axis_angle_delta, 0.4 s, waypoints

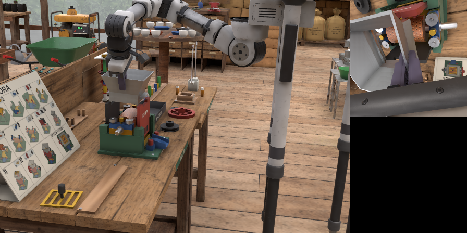R 629 175 1037, 6 -40 -91, 2 91 -40, 3. Base. Camera 191 1586 1399, 17 -94 -30, -98 -19 2

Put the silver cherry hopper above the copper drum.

position: -0.3 0.0 -0.7; rotation: -0.91 0.41 -0.08 0.4; gripper: 0.0
base: 0.0 0.0 0.0
